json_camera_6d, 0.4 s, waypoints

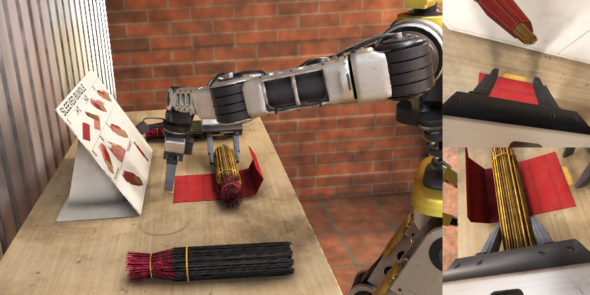R 9 31 1388, 7 95 -32, -100 6 -4, 57. L -130 80 1285, -16 93 33, -6 -34 94, 73. Base. Camera 544, -5 -94 -35
{"right": {"position": [0.009, 0.031, 1.388], "rotation": [0.020, -0.317, -0.948, -0.997, 0.064, -0.042], "gripper": 0.057}, "left": {"position": [-0.130, 0.080, 1.285], "rotation": [-0.985, -0.132, -0.111, -0.059, -0.344, 0.937], "gripper": 0.073}, "base": [0.000, 0.000, 0.000]}

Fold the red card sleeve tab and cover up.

{"right": {"position": [0.010, 0.036, 1.390], "rotation": [0.019, -0.315, -0.949, -0.997, 0.066, -0.042], "gripper": 0.030}, "left": {"position": [-0.130, 0.095, 1.291], "rotation": [-0.992, -0.085, -0.097, -0.061, -0.349, 0.935], "gripper": 0.072}, "base": [-0.001, 0.000, 0.000]}
